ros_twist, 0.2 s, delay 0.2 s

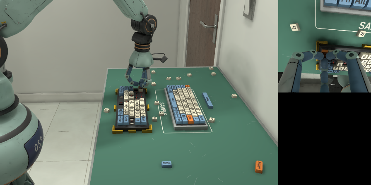R 417 341 43, -7 0 -100, -43 -90 3, 8, tips 0 -12 133, 11 6 133, -10 6 133. Base. Camera 379 -752 540, 3 90 -43, 100 -4 0

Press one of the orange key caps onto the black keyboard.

twist: {linear: {x: 0.005, y: 0.000, z: -0.005}, angular: {x: -0.01, y: -0.11, z: 0.01}}
gripper: {position: 0.000}
thumb: {thumb_x: 0.000, thumb_y: 0.014, thumb_z: -0.005}
index: {index_x: -0.014, index_y: -0.006, index_z: -0.005}
middle: {middle_x: 0.007, middle_y: -0.004, middle_z: 0.000}
cmd_vel: {linear: {x: 0.000, y: 0.000}, angular: {z: 0.00}}
